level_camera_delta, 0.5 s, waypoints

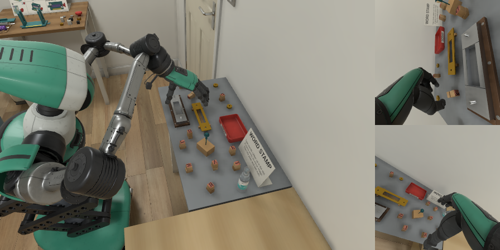R -11 489 586, 0 100 0, 100 0 10, 96, tips 15 -12 123, 21 106 124, 4 106 125, -13 107 122, -28 104 102. L -4 692 916, 39 80 46, -82 7 57, 21, tips 15 -21 124, 15 -72 126, 7 -44 74, -10 -40 66, -21 -39 60. Camera 765, -1 72 69, 100 1 0

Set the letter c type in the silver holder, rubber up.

R500500500 L517514515524530487499t500500500i500500500m500500500r500500500l500500500
